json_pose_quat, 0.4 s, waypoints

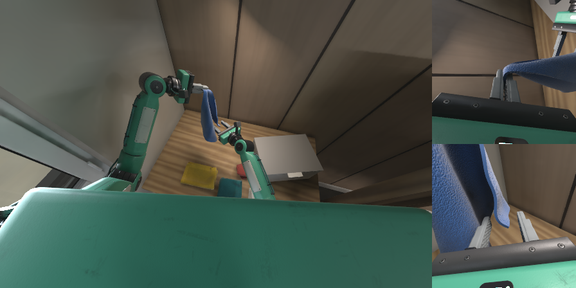R 629 16 1085, 77 60 -21, 62 -79 1, 46. L 634 80 1311, 50 -75 -43, -33 30 -90, 3. Base. Head 3 58. Camera 124 5 1703, 53 3 -85, 5 -100 0
{"right": {"position": [0.629, 0.016, 1.085], "rotation": [0.202, -0.735, -0.256, -0.594], "gripper": 0.046}, "left": {"position": [0.634, 0.080, 1.311], "rotation": [0.128, -0.288, 0.796, -0.517], "gripper": 0.003}, "base": [0.000, 0.000, 0.000], "head": [0.052, 1.012]}

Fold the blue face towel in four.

{"right": {"position": [0.627, 0.017, 1.083], "gripper": 0.028}, "left": {"position": [0.634, 0.080, 1.312], "rotation": [0.129, -0.288, 0.796, -0.516], "gripper": 0.005}, "head": [0.050, 1.011]}
